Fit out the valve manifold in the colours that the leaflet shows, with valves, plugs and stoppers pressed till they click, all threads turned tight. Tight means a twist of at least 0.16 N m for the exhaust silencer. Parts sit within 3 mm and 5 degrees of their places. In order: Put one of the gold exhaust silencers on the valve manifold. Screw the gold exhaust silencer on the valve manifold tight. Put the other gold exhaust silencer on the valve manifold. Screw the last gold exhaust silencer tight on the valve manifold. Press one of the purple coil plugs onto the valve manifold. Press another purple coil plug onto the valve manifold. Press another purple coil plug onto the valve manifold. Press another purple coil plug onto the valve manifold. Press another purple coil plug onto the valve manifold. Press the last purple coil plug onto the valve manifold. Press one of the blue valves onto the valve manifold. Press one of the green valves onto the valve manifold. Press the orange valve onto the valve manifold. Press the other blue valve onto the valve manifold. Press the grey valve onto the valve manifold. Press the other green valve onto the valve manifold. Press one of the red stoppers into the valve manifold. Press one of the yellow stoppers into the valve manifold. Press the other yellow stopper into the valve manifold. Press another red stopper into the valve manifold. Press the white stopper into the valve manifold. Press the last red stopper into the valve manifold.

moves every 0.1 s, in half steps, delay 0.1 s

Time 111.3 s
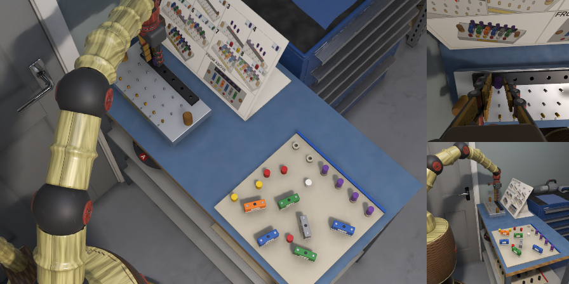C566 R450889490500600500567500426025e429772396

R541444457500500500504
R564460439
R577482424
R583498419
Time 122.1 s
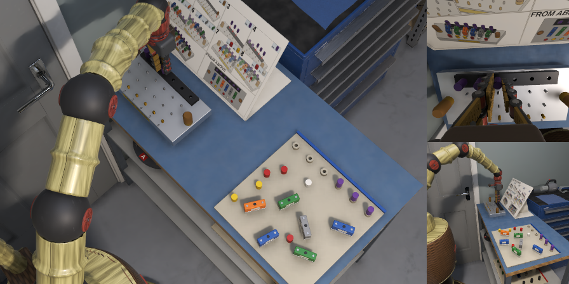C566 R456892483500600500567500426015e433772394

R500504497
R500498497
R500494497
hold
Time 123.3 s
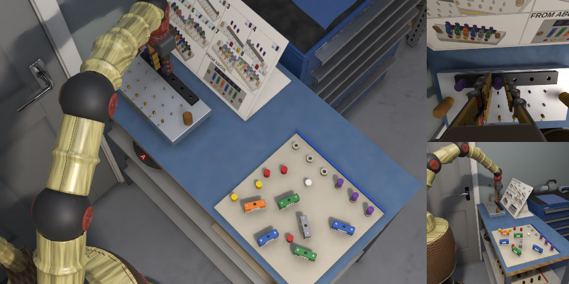C566 R457892483500600500567499426025e432771393

hold
hold
R500478497
R504458493
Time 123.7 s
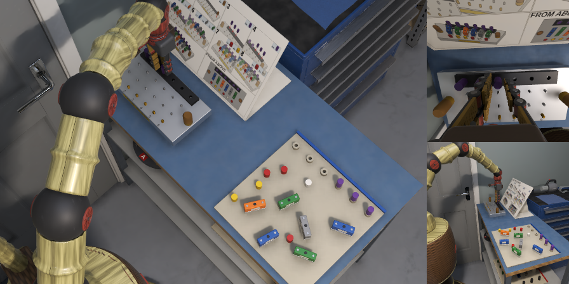C566 R456891483500600499567499426025e432770393

R518440481
R536442462500500500504
R559458446
R575480433
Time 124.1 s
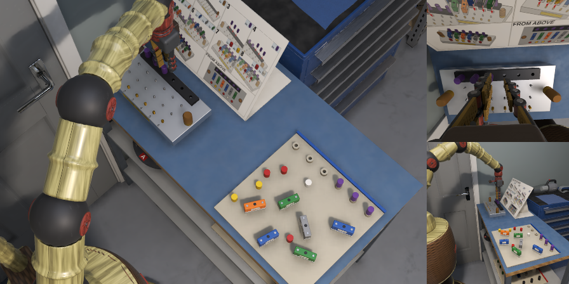C566 R464880476501600500567500426025e435763386

R582496429
R583500430500500500500
R582502429
R582502426
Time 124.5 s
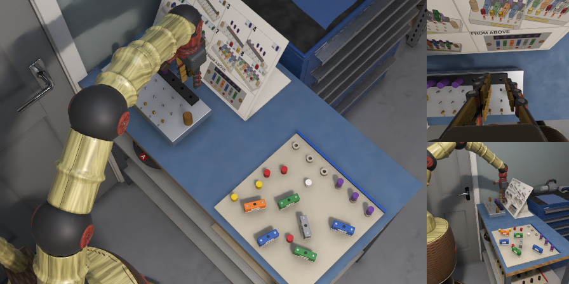C566 R479881464500600500567500426029e440760379

R582502426
R583502427
R583502430
R583504430
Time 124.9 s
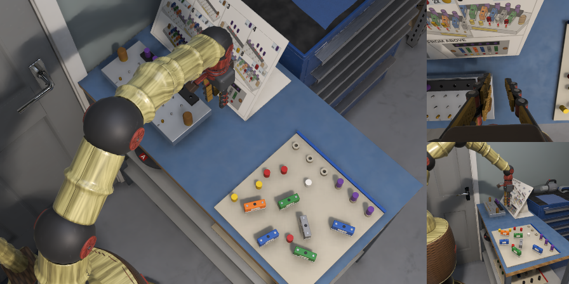C566 R499882447500600500567501426029e450757370

R585504431
R585504431
R586504433
R587504434
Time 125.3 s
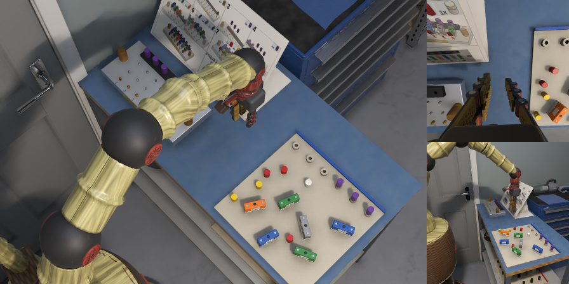C566 R518884433499600500567501426029e459758365

R589506436
R589508436
R590506437
R590506440
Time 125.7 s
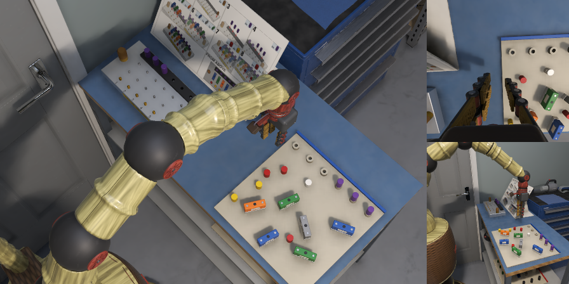C566 R537885420499600500567501426029e469761360

R589508438
R589508438
R590506440
R588506440
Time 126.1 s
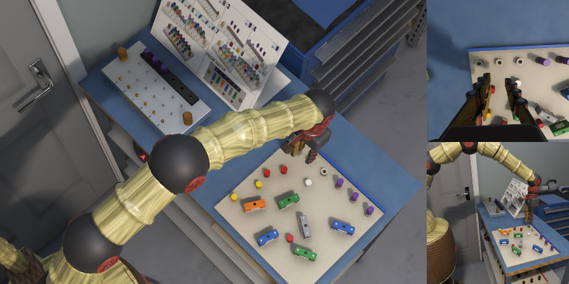C566 R556888408499600500567501426029e480767355

R581508444
R572508450
R557508460
R543506469
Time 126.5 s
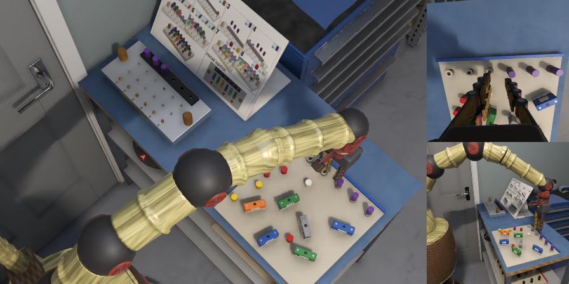C566 R572890397499600500567501426029e489774352

R526500481
R514498488
R504496496
hold
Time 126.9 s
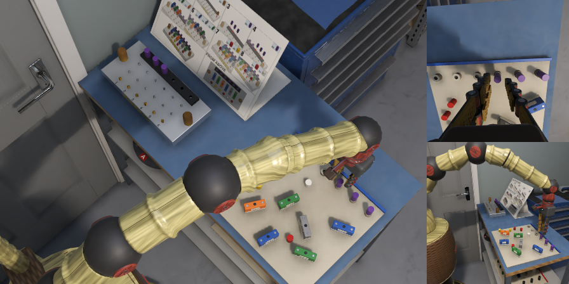C566 R577891395500600500567500426029e491776350

hold
hold
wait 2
R496498502
hold
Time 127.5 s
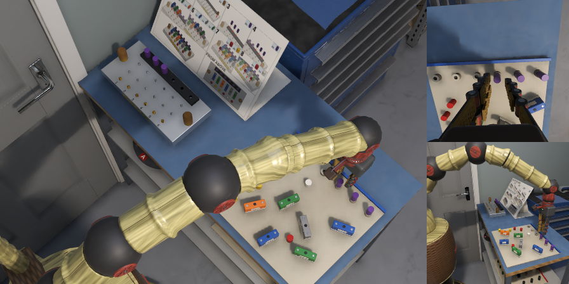C566 R577891395500600500567500426029e491776351

hold
hold
R497514497
R497530497
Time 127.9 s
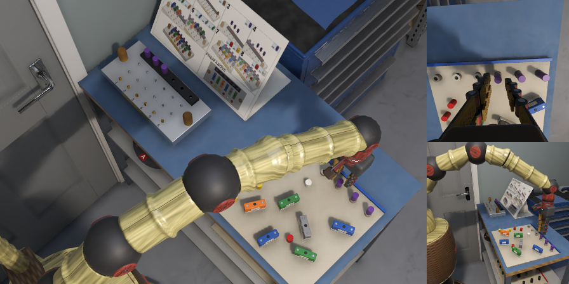C566 R576891395500600500567500426029e491776351

R497532497
R500518500
R499510499
R496508499
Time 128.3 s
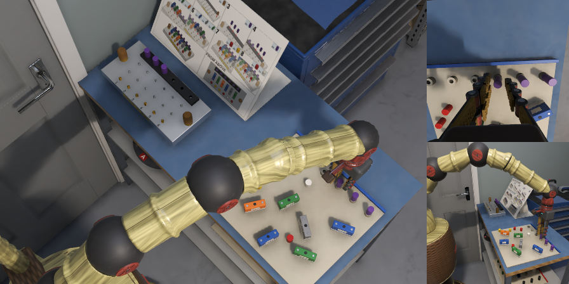C566 R576898395500600500567500426029e493779351

hold
hold
R500498500500500500471
hold
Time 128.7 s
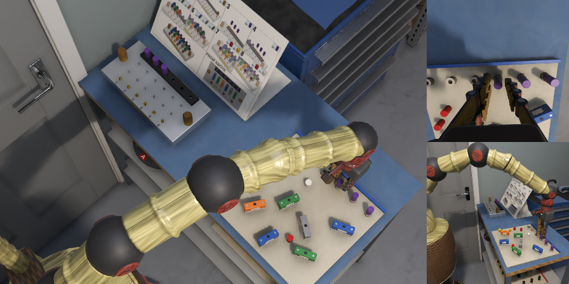C566 R576899395500600500567500426029e493780352

hold
hold
hold
R497496497
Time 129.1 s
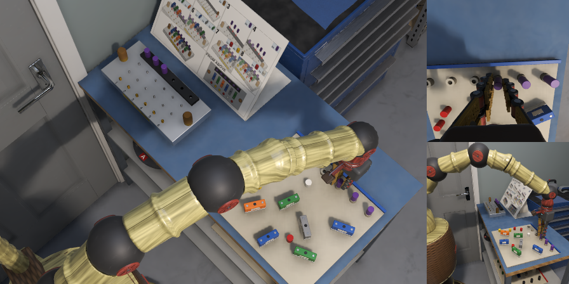C566 R576899395500600500567500426016e493780352

hold
hold
hold
hold
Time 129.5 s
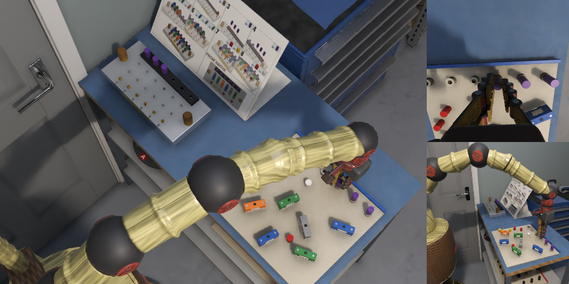C566 R576899395500600500567500426015e493780352

R499476499
R497454500
R492428503
R482418508
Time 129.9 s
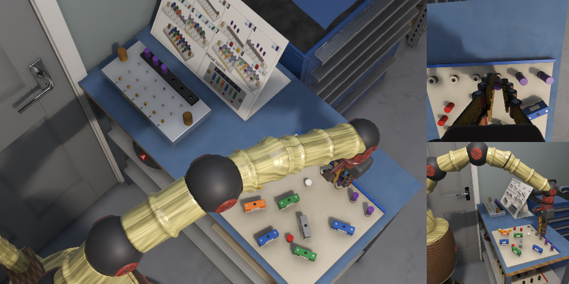C566 R576891395500600500567500426015e491775351

R457424528
R430444547
R412468560
R408482565
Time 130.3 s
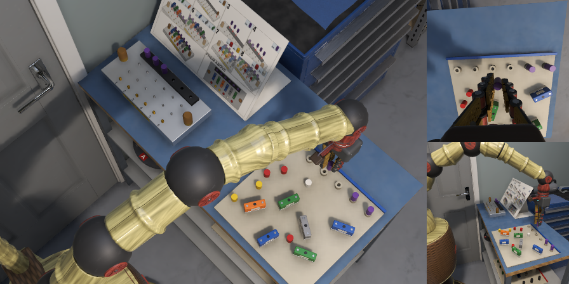C566 R563879404501600500567500426015e481766353

R408488565
R407488563
R407490563
R408490562
